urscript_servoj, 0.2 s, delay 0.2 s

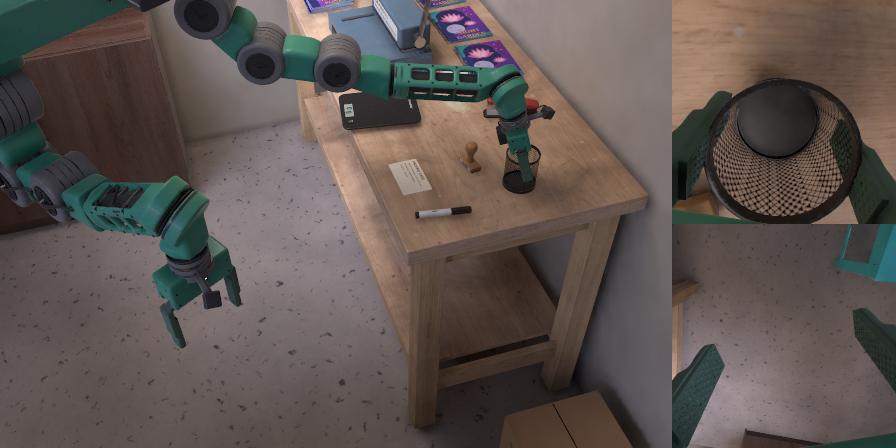R joints -4 1 93 24 106 164 110, 511 -202 298, 0 0 -100, 0 -100 0, 104. L joints 42 40 27 18 157 81 157, 532 708 58, 22 19 -96, 66 -75 0, 78. Torso joints 407. Base. Camera 1219 -528 1221, -54 47 -70, 70 71 -6
servoj([-0.0659, 0.0200, 1.6172, 0.4233, 1.8465, 2.8602, 1.9124]) # right
rq_move(0) # right
servoj([0.7263, 0.7020, 0.4696, 0.3181, 2.7420, 1.4076, 2.7397]) # left
rq_move(64) # left
set_torso([0.407])
set_base([0.000, 0.000, 0.0000])

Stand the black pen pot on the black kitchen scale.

servoj([0.7268, 0.6580, 0.5659, 0.3468, 2.7039, 1.5096, 2.7011]) # left
rq_move(87) # left
set_base([0.000, 0.000, -0.0003])
